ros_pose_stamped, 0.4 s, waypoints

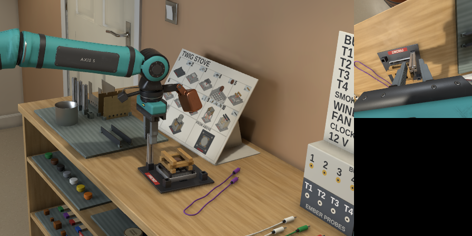R 538 -285 115, 0 -1 -100, 43 91 -1, 32. Base. Camera -669 -1296 795, 74 56 -36, 62 -79 4
pose: {position: {x: 0.5380, y: -0.2855, z: 0.1145}, orientation: {x: 0.218, y: 0.976, z: -0.004, w: 0.001}}
gripper: {position: 0.0315}
base: {forward: 0.0000, left: 0.0000, turn_left: 0.000}

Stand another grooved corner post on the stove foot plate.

pose: {position: {x: 0.5435, y: -0.2718, z: 0.1526}, orientation: {x: 0.218, y: 0.976, z: -0.004, w: 0.000}}
base: {forward: 0.0002, left: 0.0000, turn_left: 0.000}
